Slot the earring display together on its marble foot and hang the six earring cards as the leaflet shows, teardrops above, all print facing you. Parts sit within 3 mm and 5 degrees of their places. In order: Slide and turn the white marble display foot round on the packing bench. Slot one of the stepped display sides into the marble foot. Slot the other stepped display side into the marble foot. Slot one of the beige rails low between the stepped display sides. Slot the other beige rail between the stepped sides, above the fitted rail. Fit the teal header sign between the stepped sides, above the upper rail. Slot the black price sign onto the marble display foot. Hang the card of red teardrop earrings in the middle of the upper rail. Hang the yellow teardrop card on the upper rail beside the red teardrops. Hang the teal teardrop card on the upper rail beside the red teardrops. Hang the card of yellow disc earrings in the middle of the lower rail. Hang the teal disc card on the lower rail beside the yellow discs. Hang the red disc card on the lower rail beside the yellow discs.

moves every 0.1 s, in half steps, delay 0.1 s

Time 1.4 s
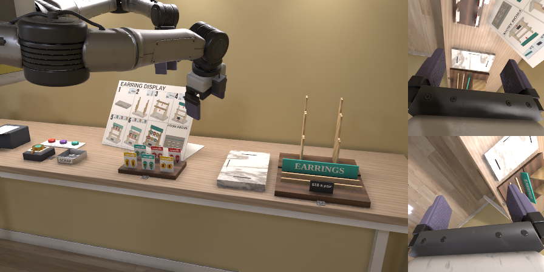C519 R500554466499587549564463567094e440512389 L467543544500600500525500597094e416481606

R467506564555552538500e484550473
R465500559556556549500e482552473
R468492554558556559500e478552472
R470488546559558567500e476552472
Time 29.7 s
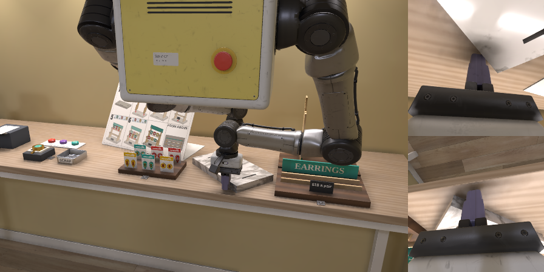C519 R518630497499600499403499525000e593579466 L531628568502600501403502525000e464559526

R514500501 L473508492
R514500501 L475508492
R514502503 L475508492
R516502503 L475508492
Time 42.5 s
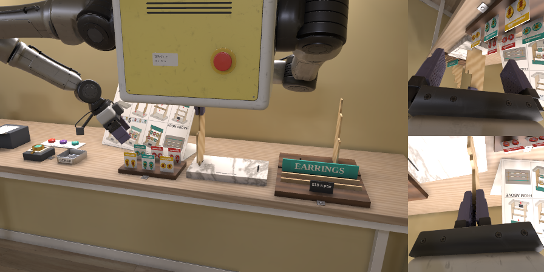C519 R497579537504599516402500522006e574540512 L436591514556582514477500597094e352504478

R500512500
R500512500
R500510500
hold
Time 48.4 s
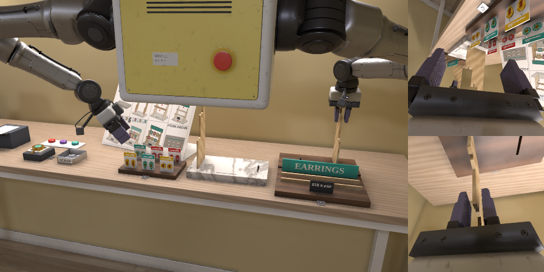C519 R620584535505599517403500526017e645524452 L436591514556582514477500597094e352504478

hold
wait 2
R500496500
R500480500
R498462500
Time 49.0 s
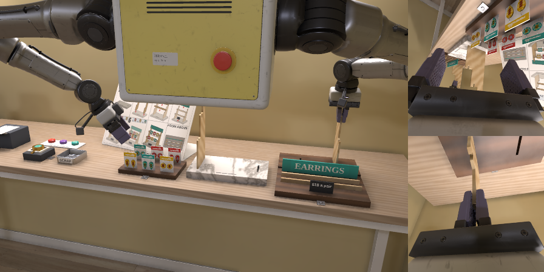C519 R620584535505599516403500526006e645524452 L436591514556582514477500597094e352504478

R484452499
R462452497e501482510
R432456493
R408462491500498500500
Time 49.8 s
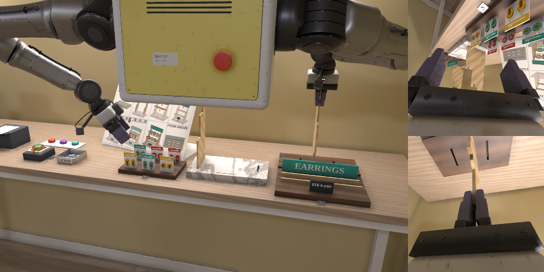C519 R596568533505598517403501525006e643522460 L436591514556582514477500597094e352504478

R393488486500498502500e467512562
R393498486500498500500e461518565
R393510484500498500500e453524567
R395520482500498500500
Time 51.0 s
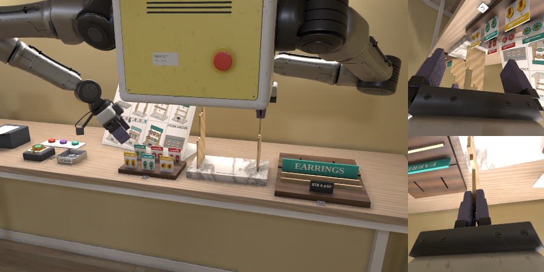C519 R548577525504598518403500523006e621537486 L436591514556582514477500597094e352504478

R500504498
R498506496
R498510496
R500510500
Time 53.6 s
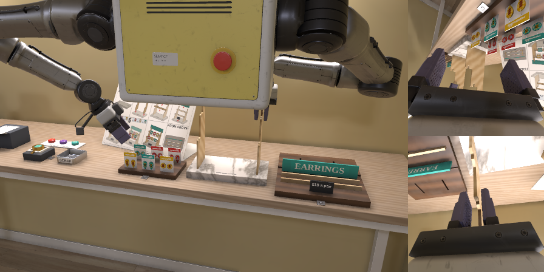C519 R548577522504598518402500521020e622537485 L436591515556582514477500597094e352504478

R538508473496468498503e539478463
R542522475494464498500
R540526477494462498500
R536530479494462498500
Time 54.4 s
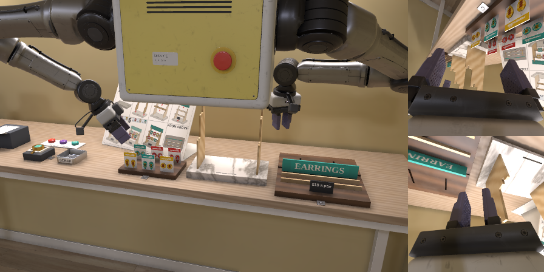C519 R563584513499599513404503473023e636532469 L436591514556582514477500597094e352504478

R531532482496462498500
R531532482494462496500
R531532482494462496500
R531530482496462498500
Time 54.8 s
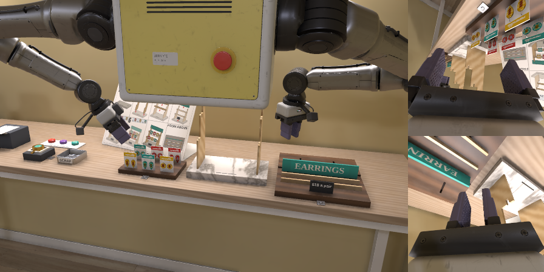C519 R570591509498600510415504448023e639530463 L436591514556582514477500597094e352504478

R534532481496464498500
R533532483496464498500
R533534483496462498500e509488483
R536534481496462498500
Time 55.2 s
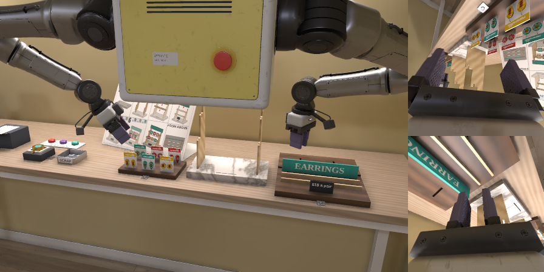C519 R576597505498600506432503427023e642529457 L436591514556582514477500597094e352504478

R536536481494462498500
R538540479494462496500
R540546479496464498500
R544552475496466498500
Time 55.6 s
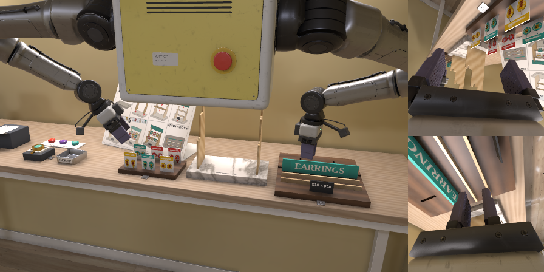C519 R584605501499600502455501411023e644528453 L436591515556582514477500597094e352504478

R546558476496470498500
R534558481498482498500
R521550488
R508530495
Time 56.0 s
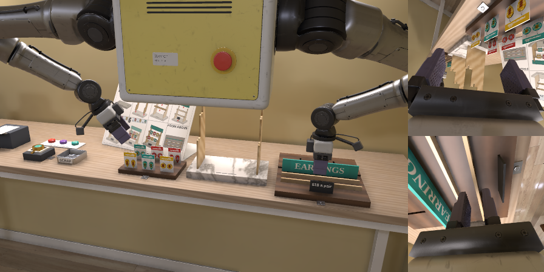C519 R593617496500600500474500403023e644529449 L436591514556582514477500597094e352504478

R502510498500500500500
hold
hold
R500512502
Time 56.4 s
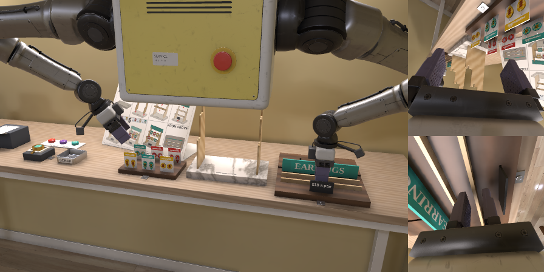C519 R594621496500600500474500403023e644530449 L436591515556582514477500597094e352504478

R502524504
R500530502
R500526500
R500514500
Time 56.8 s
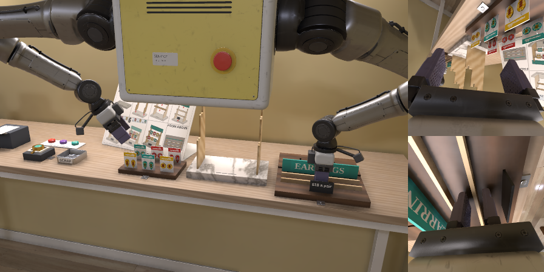C519 R594626496500600500474500403023e643532450 L436591515556582514477500597094e352504478

hold
R500500500
R500500500500500500477
hold
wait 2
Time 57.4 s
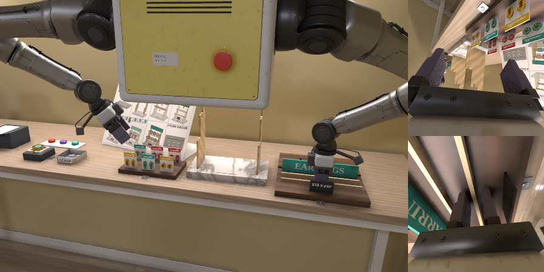C519 R594627496500600500474500403023e642533450 L436591514556582514477500597094e352504478

hold
hold
hold
hold
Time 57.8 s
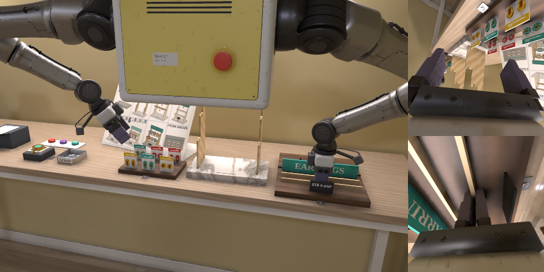C519 R594627496500600500474500403005e642533450 L436591514556582514477500597094e352504478

R498490500
R494470502
R477448506
R449434512
R426432518e491492541
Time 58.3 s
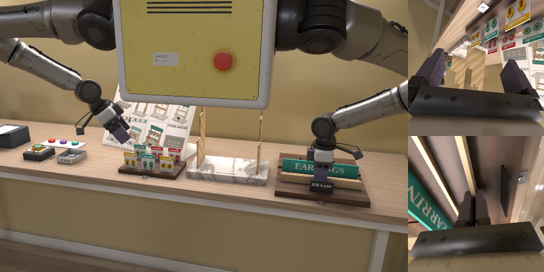C519 R592621497500600500474500403005e643532450 L436591514556582513477500597094e352504478

R410434521500498500500
R404438523
R402442524
R402446526500498500500
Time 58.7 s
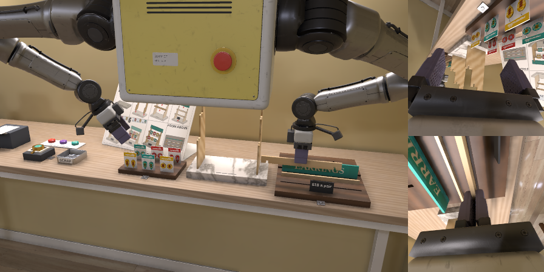C519 R577609500500600500475500403005e640532461 L436591515556582514477500597094e352504478

R399446528
R397450530e439508592
R399458536500498500500e431504593
R398466542
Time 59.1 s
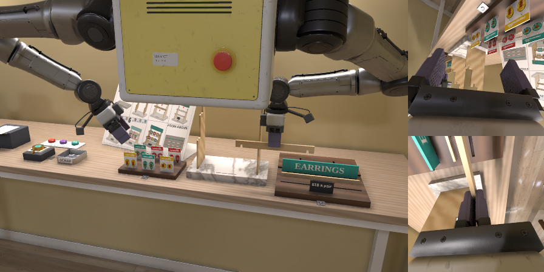C519 R554596506500600500476500403005e629534478 L436591514556582514477500597094e352504478

R396474546500498502500
R398484550
R404494549
R423508540
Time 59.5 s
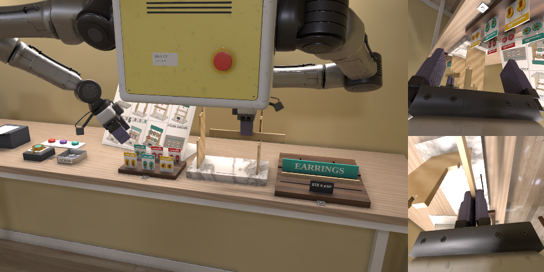C519 R532590516500600500477500403005e611536496 L436591515556582514477500597094e352504478

R450524524500498500500
R477526510
R494514504
hold
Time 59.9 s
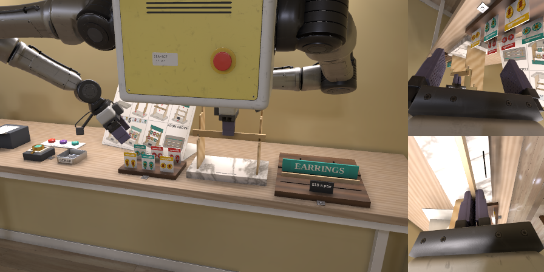C519 R520594522500600499478499402005e599540502 L436591514556582514477500597094e352504478

hold
hold
R500504500
R500510502
R500514502
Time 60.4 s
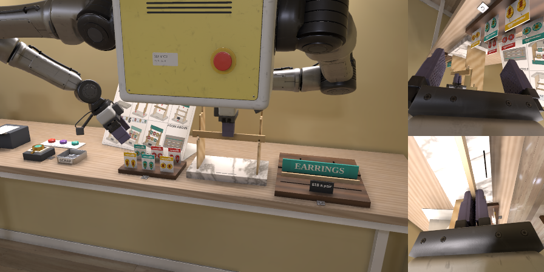C519 R520594522500600500478500402005e599540502 L436591515556582514477500597094e352504478

R500516500
R500518500
R500518500
R500516500
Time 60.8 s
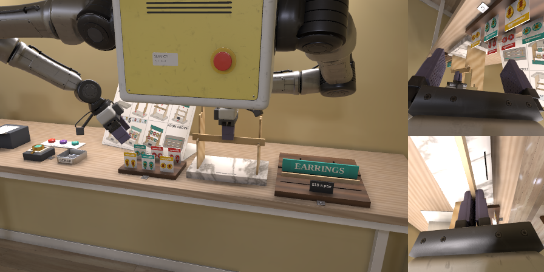C519 R520598522500600500478500402005e599542502 L436591514556582514477500597094e352504478

R500516500
hold
hold
hold
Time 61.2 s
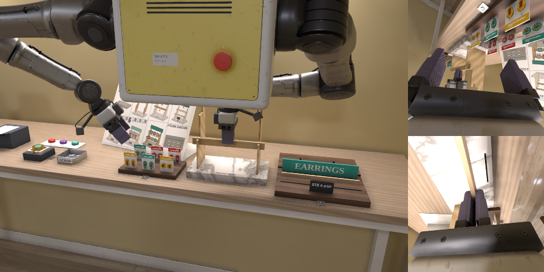C519 R520601522500600500478500402005e598543501 L436591514556582514477500597094e352504478

R500506500
R500510500500500500513
R500508500
hold
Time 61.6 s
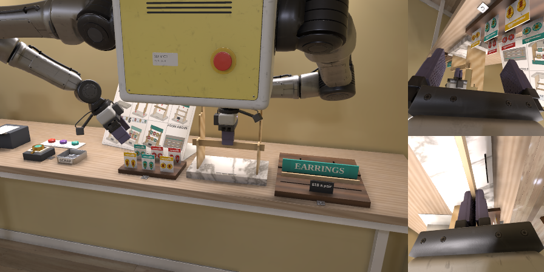C519 R520602522500600500478500402005e598544501 L436591514556582514477500597094e352504478

hold
hold
hold
R502496500
R504480498
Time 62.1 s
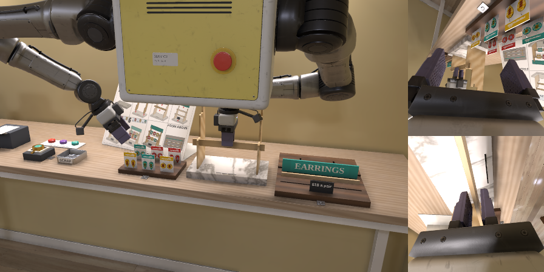C519 R520602522500600500478500402018e598544501 L436591514556582514477500597094e352504478

R510462495
R535456485e539470493
R562462471500502500504e564468475
R587476459
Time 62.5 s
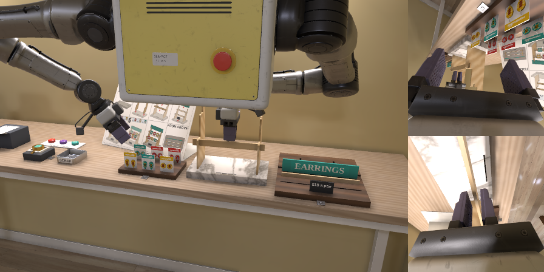C519 R523596521500600500478500402018e602540500 L435591515556582514477500597094e352504478

R600488454
R608500456
R609510464500502500500
R608526474
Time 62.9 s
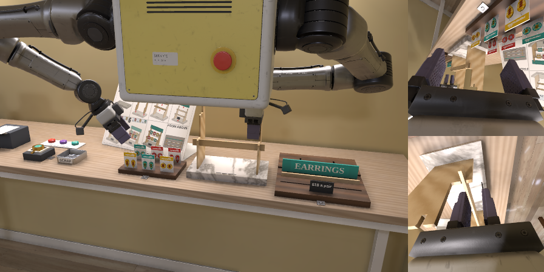C519 R540592513500600500477500403022e621535488 L436591514556582514477500597094e352504478

R608538482
R605546490
R605548494500502498500e545480431
R603552496
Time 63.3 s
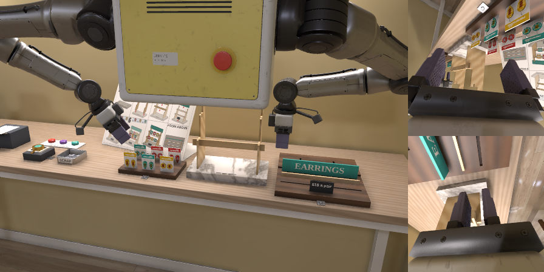C519 R566599508499600500476500403022e635532470 L436591514556582514477500597094e352504478

R602554498500502500500
R598558498
R591560497
R562558499
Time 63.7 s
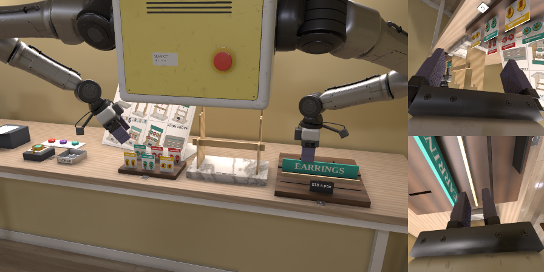C519 R585609507500600500475500403022e642529457 L436591514556582514477500597094e352504478

R536550499
R512530501
R504510500
hold
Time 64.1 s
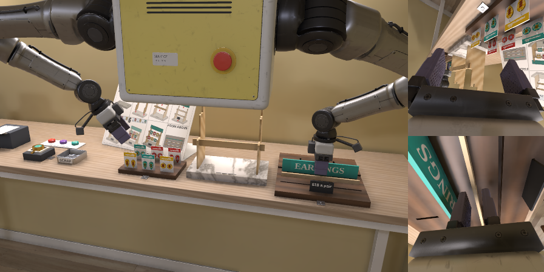C519 R597621507499600500475500403022e642531454 L436591514556582514477500597094e352504478

hold
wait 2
R498500502
hold
hold
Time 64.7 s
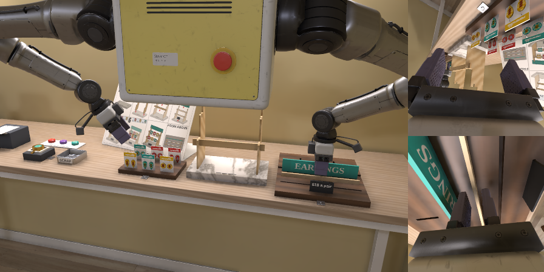C519 R597621507500600500475500403022e642531454 L436591514556582514477500597094e352504478

hold
R500512500
R500524502
R500530500
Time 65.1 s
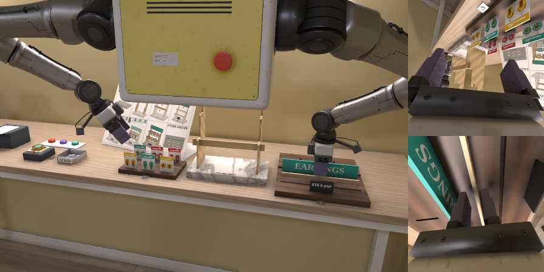C519 R597623507500600500475500403022e642532455 L436591515556582514477500597094e352504478

R500526500
R500514500
R500506500
hold
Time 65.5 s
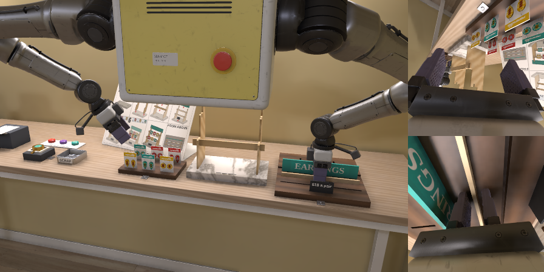C519 R597627507500600500475500403022e640535456 L436591514556582514477500597094e352504478

R500500500500500500478
hold
hold
hold
hold
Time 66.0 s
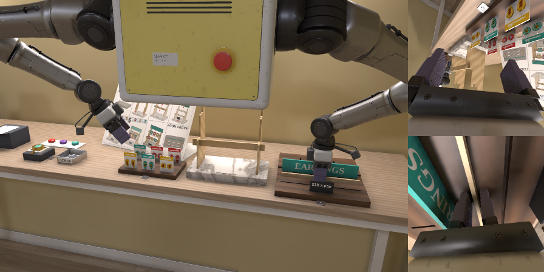C519 R597627507500600500475500403013e640535456 L436591515556582514477500597094e352504478

hold
hold
hold
R500490500
R498472500
